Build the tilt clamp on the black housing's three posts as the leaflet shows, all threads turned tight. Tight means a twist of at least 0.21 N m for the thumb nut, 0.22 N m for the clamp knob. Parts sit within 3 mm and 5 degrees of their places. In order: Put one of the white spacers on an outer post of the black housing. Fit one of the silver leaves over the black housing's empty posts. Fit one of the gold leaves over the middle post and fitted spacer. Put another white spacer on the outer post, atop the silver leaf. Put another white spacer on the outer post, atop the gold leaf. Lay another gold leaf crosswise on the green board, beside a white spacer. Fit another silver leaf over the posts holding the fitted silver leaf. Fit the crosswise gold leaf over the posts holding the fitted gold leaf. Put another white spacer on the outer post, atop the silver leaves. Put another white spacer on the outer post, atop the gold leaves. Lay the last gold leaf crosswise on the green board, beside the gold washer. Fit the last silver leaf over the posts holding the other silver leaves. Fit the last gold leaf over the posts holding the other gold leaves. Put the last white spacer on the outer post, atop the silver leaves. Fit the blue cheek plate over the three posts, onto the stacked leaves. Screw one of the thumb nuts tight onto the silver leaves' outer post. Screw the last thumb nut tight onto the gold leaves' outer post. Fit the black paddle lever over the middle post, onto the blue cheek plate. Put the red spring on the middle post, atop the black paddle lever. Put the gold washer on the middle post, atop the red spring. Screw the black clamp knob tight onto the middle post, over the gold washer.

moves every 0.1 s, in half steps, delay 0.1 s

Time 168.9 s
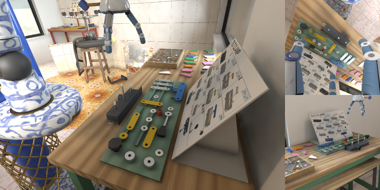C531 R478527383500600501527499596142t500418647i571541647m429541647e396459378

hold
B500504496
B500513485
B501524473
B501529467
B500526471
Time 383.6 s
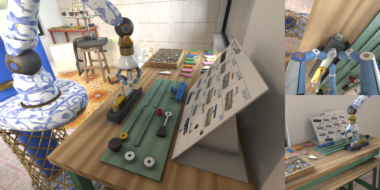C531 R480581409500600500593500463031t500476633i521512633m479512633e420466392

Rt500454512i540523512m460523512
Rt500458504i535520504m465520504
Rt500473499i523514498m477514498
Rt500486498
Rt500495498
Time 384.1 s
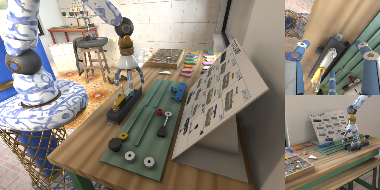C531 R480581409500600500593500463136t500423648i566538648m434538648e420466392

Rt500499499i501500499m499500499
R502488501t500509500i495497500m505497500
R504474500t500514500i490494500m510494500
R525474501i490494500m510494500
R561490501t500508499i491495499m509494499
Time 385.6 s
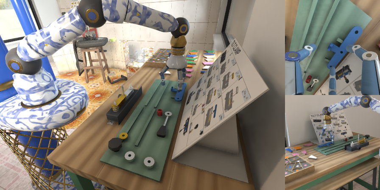C531 R538585411499600500592501462088t500444647i544525647m457525647e460512397

R516502502
hold
hold
hold
hold
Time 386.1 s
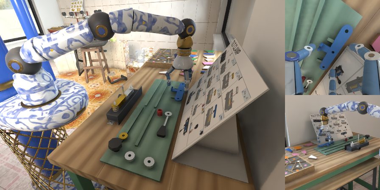C531 R541586411499600500592500461099t500442647i550529647m450529647e461515398

R501516498500498500500
R500530500
R500532500501498498500
R498526499
R498514499
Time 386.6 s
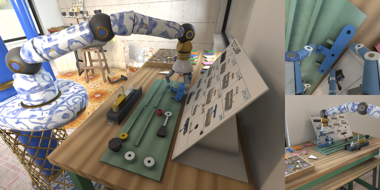C531 R541591411500600500593500462099t500442647i550529647m450529647e462516398

hold
hold
Rt500504500i498499500m502498500
Rt500507500i496498500m504497500
Rt500506500
Rt500503500i496498500m505498500
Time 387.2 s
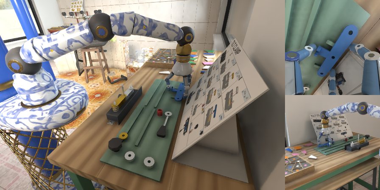C531 R541593411500600500593500462093t500447647i548528647m452527647e462516397

Rt500496500i496498500m505498500
Ri496498500
Ri496497500m504497500
Ri496497500m504497500
Ri496497500m504497500
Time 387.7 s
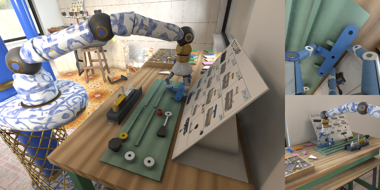C531 R541593411500600500593500462087t500444647i542525647m458525647e462516397

Ri496497500m504497500
Ri496497500m504497500
Ri496497500m504497500
Ri495497500m504497500
Rm500499500
Rt500503500i498499500m502499500
Rt500508500i494496499m506496499
Rt500512499i489493497m512493497
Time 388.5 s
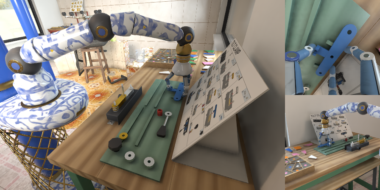C531 R541593411500600500593500462078t500444647i537522647m463521647e462516397

Rt500512499i487491496m513492496
Rt500513499i488490497m512491497
Rt500514499i492490498m508491498
Rt500513499i494490498m505490498
Ri495490498
hold
R500498500i496489498m504490498
R500486500
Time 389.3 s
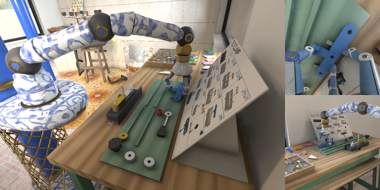C531 R541593411500600500593500462068t500446646i530521646m471520646e461516397

R494470498m503490498
R469458493
R437452485
R411448480i497490498m502489498
R398450477
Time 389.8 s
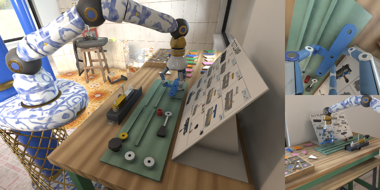C531 R532584409501600500593499462068t500445646i530520646m470519646e456502395

R391452477
R389452476i498489498
R391452477
R391454477
R391454477500500504500
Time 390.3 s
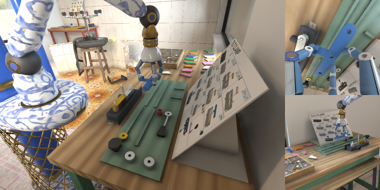C531 R503572402502600500593498462069t500444646i531519646m470519646e433474390

R396456477
R415472482
R441490487
R472502494
R492508497
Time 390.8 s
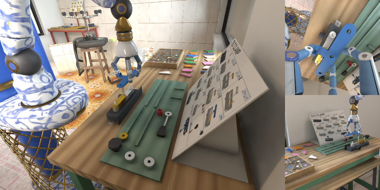C531 R481565397501600500593499462069t500444646i531519646m470519646e410462389

hold
R500500500
hold
hold
hold
R489498490497498497500
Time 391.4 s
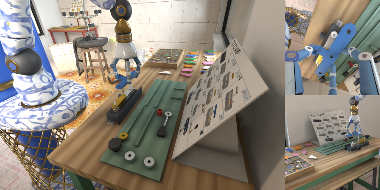C531 R480566397500600500593500462069t500444646i531519646m470519646e411462389

R475498480496498492500
R470498476496500492500
R472500477496500492500
R482502485
R488502491499500497500
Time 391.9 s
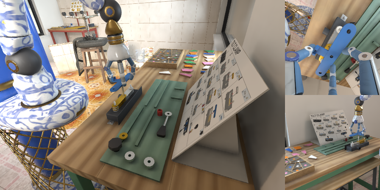C531 R475567392506600497593493463069t500444646i531519646m470519646e403460390

R495504496
R499504497
R500506500
R500508500
hold
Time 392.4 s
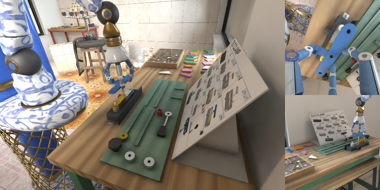C531 R474568391507600497593493463069t500444646i531519646m470519646e402459390

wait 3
Ri498491499m501490499
hold
hold
R499510502
R497518501
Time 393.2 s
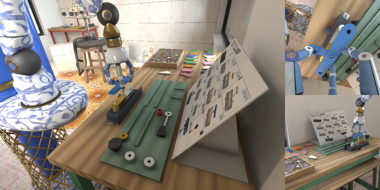C531 R474569391507600497593492463069t500444646i531519646m469518646e403460390

R497518501
R497512501
R497506501
hold
hold
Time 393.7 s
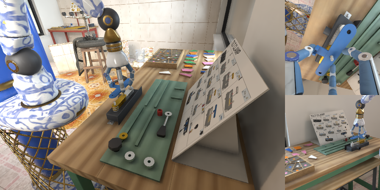C531 R474573391507600497593492463069t500444646i531519646m469519646e405460389

hold
hold
R500508500500498500500
R502520501
R502524501
R500522500
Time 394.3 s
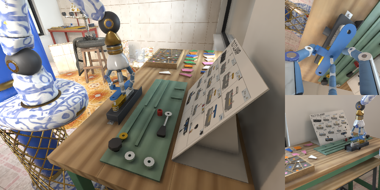C531 R474576391507600497593493464069t500444646i531519646m469518646e408461389

R498516499
R500512500
R500506500
hold
hold
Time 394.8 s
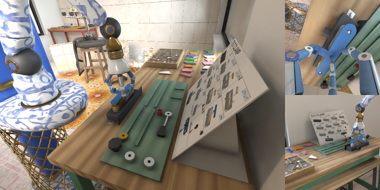C531 R474580391507600497593492464069t500444646i531519646m469518646e410462389

hold
hold
R500508500
R498516499
R500516500
R500510500
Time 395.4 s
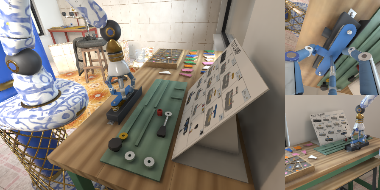C531 R474582391507600497593492464069t500444646i531519646m469518646e411462389

Rm503491498
hold
hold
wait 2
R497502501502500507500
R496502500504500512500
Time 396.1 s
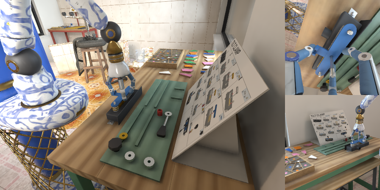C531 R474583391506600497593493464069t500444646i531519646m469518646e412463388

R497502503505500510500
R499500504
R502500501
R505500498
R506500496
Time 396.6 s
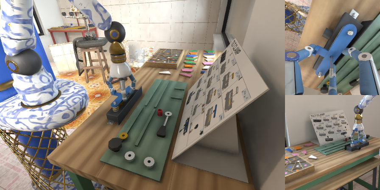C531 R474583391501600499593499464069t500444646i530519646m469519646e415464387

R502500494
R498500499
R497502503
hold
hold
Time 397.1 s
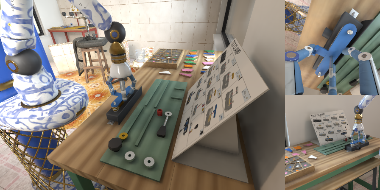C531 R474583391501600499593499464069t500444646i531519646m470518646e415464387

hold
R500498500
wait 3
R500500500t500509500i499495499m502495499
Rt500502500i500499500m500499500
Rt500499500i501500500m499500500
Rt500499500i502501500m498500500
Rt500498500m498501500
Rt500498500i503501500m497501500
Rt500493500i511505500m489505500
Rt500491500i520510500m480510500
Rt500494500i517509500m483509500
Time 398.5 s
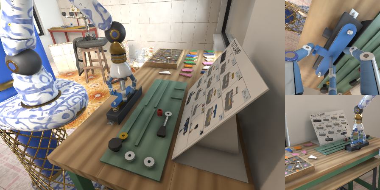C531 R474583391501600499593499464083t500437646i537522646m463522646e415464387

Rt500499500m489506500
Rt500503500i504502500
Rt500505500i501500500
Rt500505500
Rt500505500
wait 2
R500502500
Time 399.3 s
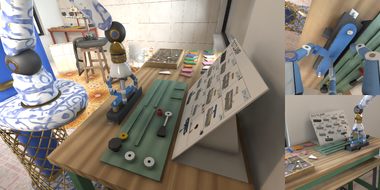C531 R474583391501600499593499464102t500440646i551530646m449529646e415464387

R503504499
hold
R504500500
R505500498
Rt500501500
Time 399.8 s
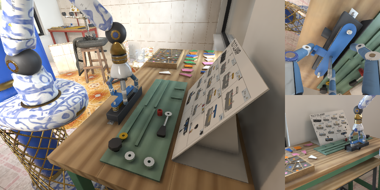C531 R475584391500600499593499464102t500440646i551530646m449529646e416464387

hold
Rt500503501
R497500501
R495500502
Rt500503500
hold
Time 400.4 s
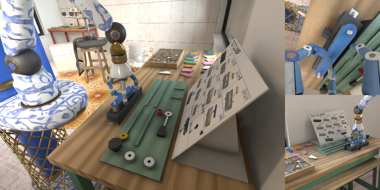C531 R474584391501600499593499464101t500441647i551530646m449529646e416464387

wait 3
Rt500497500i503501500m497502500
hold
Rt500496500
Rt500498500i501501500
hold
hold
R498490499t500508500i495497500m505497500
R498472499t500513500i490494500m510494500
R502462484500498500500i489494500m511493500
